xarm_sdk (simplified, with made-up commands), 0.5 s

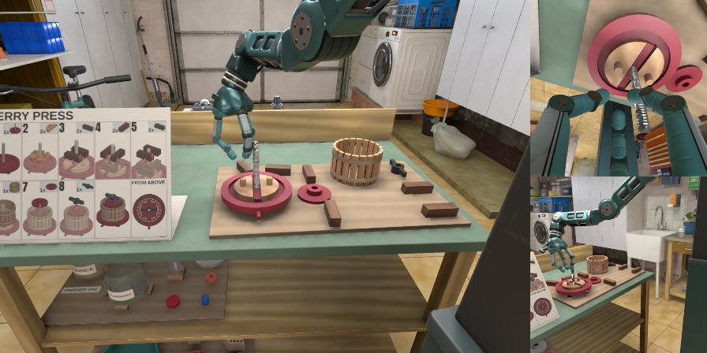R 502 189 151, -31 -11 -94, -18 -97 18, 27, tips 0 -22 152, 19 11 152, -19 11 152. Base. Camera -198 272 458, 86 -17 -47, -20 -98 0
arm.set_servo_cartesian([501.7, 189.4, 150.8, 169.4, 16.4, -13.6])
arm.set_gripper_position(157)
arm.move_thumb(0.0, -22.3, 152.5)
arm.move_index(19.0, 11.0, 152.1)
arm.move_middle(-18.7, 10.8, 152.4)
base.move(0.0, 0.0, 0.0)

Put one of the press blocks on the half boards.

arm.set_servo_cartesian([504.8, 188.6, 173.6, 170.5, 15.4, -13.8])
arm.set_gripper_position(329)
arm.move_thumb(0.0, -39.3, 152.5)
arm.move_index(34.0, 19.6, 152.2)
arm.move_middle(-34.0, 19.6, 152.4)
base.move(-0.2, 0.0, 0.0)
